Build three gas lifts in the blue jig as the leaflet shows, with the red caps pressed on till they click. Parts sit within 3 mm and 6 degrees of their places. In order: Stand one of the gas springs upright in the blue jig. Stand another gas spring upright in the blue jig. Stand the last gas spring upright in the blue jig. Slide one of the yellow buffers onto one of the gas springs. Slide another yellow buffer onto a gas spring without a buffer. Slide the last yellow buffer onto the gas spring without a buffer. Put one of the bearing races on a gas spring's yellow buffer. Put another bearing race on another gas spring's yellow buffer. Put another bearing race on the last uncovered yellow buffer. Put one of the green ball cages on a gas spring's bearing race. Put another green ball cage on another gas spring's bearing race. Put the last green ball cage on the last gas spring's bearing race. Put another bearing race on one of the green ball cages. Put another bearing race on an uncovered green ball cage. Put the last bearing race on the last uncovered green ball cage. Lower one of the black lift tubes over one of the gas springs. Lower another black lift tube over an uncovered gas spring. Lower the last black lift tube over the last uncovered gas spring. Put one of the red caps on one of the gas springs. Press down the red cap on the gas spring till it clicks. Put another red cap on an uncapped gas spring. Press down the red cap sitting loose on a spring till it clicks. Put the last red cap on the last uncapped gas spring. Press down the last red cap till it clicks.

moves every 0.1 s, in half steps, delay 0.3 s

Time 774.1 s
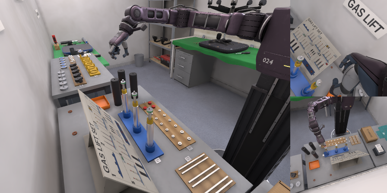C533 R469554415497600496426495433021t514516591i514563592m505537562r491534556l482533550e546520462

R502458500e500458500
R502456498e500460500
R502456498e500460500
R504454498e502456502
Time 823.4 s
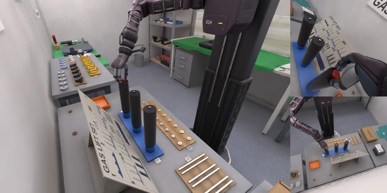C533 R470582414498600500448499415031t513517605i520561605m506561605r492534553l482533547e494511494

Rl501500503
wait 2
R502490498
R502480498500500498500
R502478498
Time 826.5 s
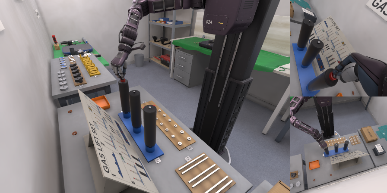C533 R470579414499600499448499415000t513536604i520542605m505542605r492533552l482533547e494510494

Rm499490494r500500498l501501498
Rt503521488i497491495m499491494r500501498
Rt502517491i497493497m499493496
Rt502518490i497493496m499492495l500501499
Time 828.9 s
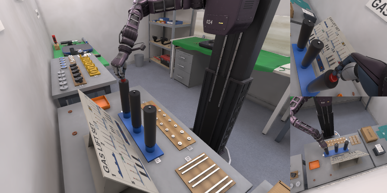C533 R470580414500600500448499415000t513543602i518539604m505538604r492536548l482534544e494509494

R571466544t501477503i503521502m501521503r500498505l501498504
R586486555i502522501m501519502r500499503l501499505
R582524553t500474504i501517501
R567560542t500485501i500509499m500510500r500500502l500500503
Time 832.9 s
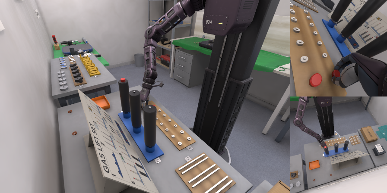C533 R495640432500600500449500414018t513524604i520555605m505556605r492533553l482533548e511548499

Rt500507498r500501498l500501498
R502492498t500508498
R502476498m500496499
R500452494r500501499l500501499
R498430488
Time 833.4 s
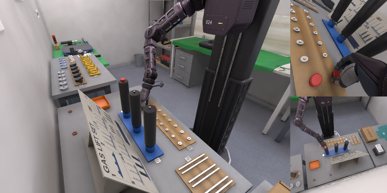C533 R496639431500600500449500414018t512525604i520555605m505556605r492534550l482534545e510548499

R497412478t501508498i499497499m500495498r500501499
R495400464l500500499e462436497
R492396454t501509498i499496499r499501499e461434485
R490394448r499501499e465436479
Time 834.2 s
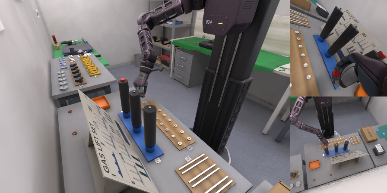C533 R493603418500600500449500414018t513525605i520554605m505556605r491536548l482535543e499527498

R488402434e480438453
R487410423
R485426415
R485446409
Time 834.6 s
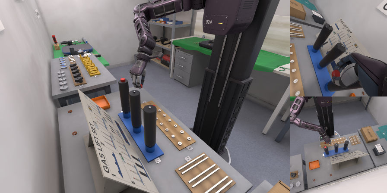C533 R490583406500600500449500414018t513525605i520554605m505556605r492536548l482535543e494515490

R485468417
R488488438
R493496462
hold
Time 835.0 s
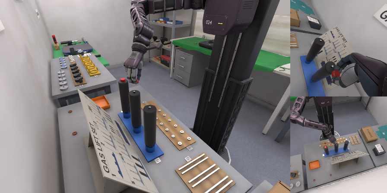C533 R487573391500600500449501414018t513525605i520554605m505556605r492536548l482535543e493508475

hold
R504500500
hold
hold
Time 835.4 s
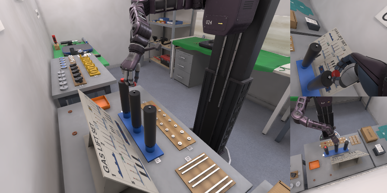C533 R486573386500600500449500414018t513525605i520554605m505556605r492536548l482535543e493509470

hold
hold
R506498500
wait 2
R502500498
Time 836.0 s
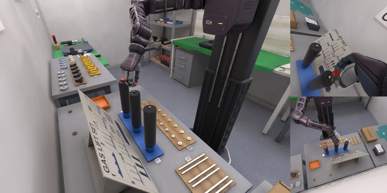C533 R486573386500600500449500414018t513525605i520554605m505556605r492536548l482535543e493509471

hold
R502502498
R502518498500498502500
R502536498500498504500
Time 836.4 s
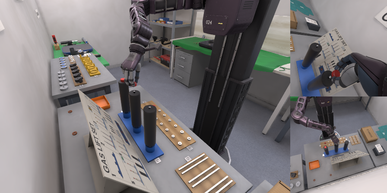C533 R486573386500600500449500414018t513525605i520554605m505556605r492536548l482535543e493509470

R504538498500500504500e504520494
R502528500e502512496
R502518500
R502512500t500506499i500498500m500496499
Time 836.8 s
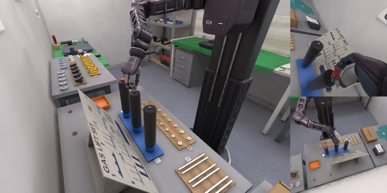C533 R486579385498600500449499414018t513525605i520554605m505556605r492536548l482535543e494512469

Rt500502500i500499500m500499500
R502504498t500499500i500501500m500501500
Rt500497500i500503500m500503500
Rt500495500i500506500m500505500
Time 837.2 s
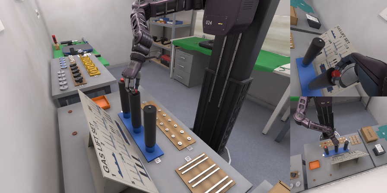C533 R486582386498600500449499414019t512524605i520555605m505556605r492536548l482535543e494514469

R504500500t500494500i500506500m500506500r500500502l500500501
Ri500503500m500503500r500498505l500499504
Rt500498500i500501500r500499503
R502494500r500497504l500499502
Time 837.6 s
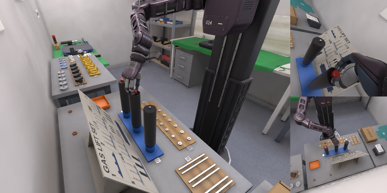C533 R486582386498600500449499414028t512519605i520560605m505561605r492536548l482535543e494514469

R500486498500500498500r500498503l500500501
R500480498l500500501
R500480498500500498500r500501502l501499503
R502486498500500498500
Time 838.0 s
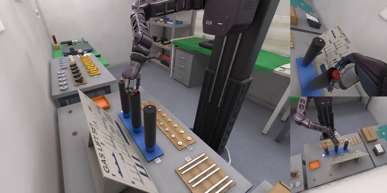C533 R486580386499600500449499414031t512517605i520561605m505562605r492533554l481533547e494513469

Rr500501501
Rl500500501
hold
Rt500507500i500495500m500495500
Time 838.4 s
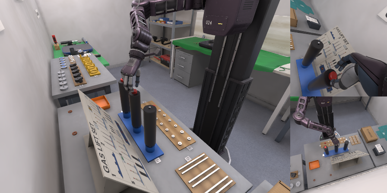C533 R485578385500600500449500414031t512517605i520561605m505562605r492534555l482532550e494512469

hold
Rt500507500i500495500m500495500
Rt500506500i500495500m500495500
Rt500506500i500495500m500495500
Rt500506500i500495500m500495500
Rt500506500i500495500m500495500
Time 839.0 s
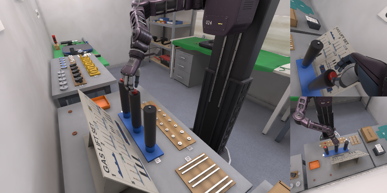C533 R485578385500600500449500414018t512525605i520555605m505556605r492534555l482533550e494512469

Rt500506500i500495500m500495500
Rt500506500i500495500m500495500
Rt500505499i500495500m500495500
R502502500i500494500m500495500
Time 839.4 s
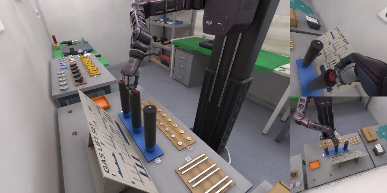C533 R485578385500600500449500414005t512532605i520549605m505550605r492534555l482533550e494512469

R502508500t500504498i499498499m500499499
R502514500t501513495i498495497m500495497r500500499l500500499
R504516498t503522490i497490495m499491494r500500497l501500498
R502518500t504529486i497487493m499487493
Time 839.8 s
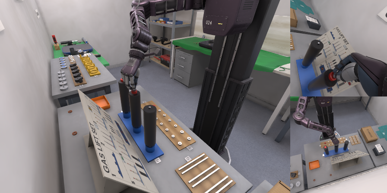C533 R485579385500600500449500414000t513536605i521544606m505545606r492534555l482533550e494512469

R502522502t503522490i497489495m499490495l501500498
R500524502t502513495i498493497m500494497r500500498l500500498
R500524502t502506498i499495498m501497499r500500498l500500498
R500524502t502502500i500497499m502499500l500501499
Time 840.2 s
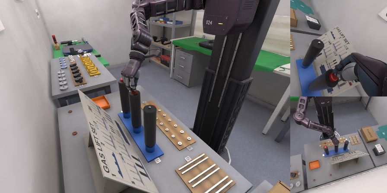C533 R486580385500600499449499414000t512543603i519544605m504543604r492534553l483533548e494513469

Rr499501500
Rt500502499i498495498
R500520502t500503498i498494497m500497499
R502502502t500498500i498494498m500498500r500500501l500500501
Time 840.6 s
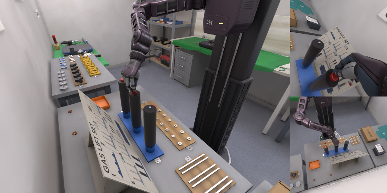C533 R486580385499600499449498414000t513544603i521546606m505544604r492534551l482533546e494513469

R504480506t500504497i498492497m500495498
R515460531t500498500i499498499m500501500r500500501e491466534
R532456563t500485501i501509500m500511500r500500502l500500501
R543484588t500477502i501517501m500518501r500499503l500499502
R547518594i500513500
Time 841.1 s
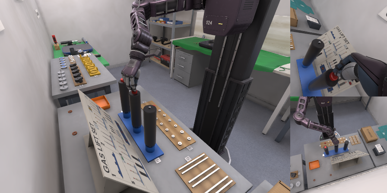C533 R486578386500600500449500414000t513542603i520545605m505543605r492534552l482533547e493510472

R541556583t499485501i499511500m500510501r500500502l500500501
R536580571t500493500m500504500l501500501
R534592563e518554547
R532598559
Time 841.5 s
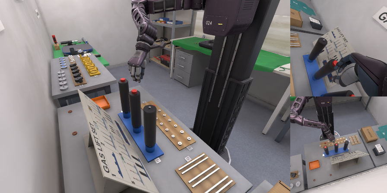C533 R494579405499600500449499414028t513520605i521560606m505561605r492534555l482533549e493512488

R530598557
R528600557
R528600557
R526600557e531554531
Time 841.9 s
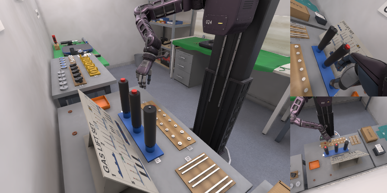C533 R500596416500600500449500414034t513517605i520563606m505562605r492534556l482533550e497524497

R526594553e531550525
R524586547e533548521
R519566537e527536517
R513546524
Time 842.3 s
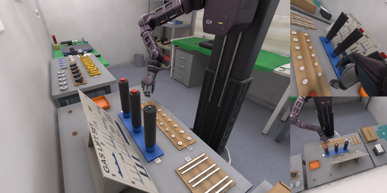C533 R505618429500600500449500414034t513516605i520563606m505562605r492534556l482533550e504536503

R508522510
hold
hold
hold
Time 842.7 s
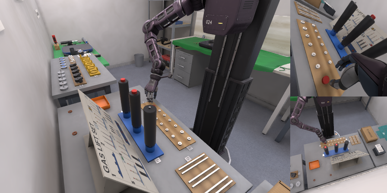C533 R508628435500600500449500414034t513516605i520563606m505562605r492534556l482533550e508542506

hold
hold
R500498500
hold
R500500498
R500500498
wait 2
R504514500
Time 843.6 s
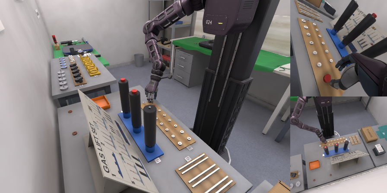C533 R508628435500600500449500414034t513516605i520563606m505562605r492534556l482533550e508542506

R504530500
R506542498
R504544498
R504538498
